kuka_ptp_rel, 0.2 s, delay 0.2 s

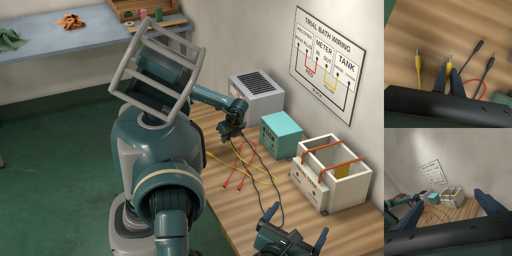R joints -3 48 57 120 -56 81 -20, 337 -357 437, 60 80 -7, 78 -60 -16, 110. L joints 3 73 -22 115 -125 99 148, 301 458 55, -17 33 -93, 89 46 0, 11. Torso joints 426. Base. Camera 43 -1089 1250, 6 81 -59, 100 -9 -2

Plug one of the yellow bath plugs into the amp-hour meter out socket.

L: PTP_REL {A1 1.52, A2 0.49, A3 -1.03, A4 2.09, A5 -1.31, A6 -0.55, A7 -6.37}
L: GRIP(0.0)
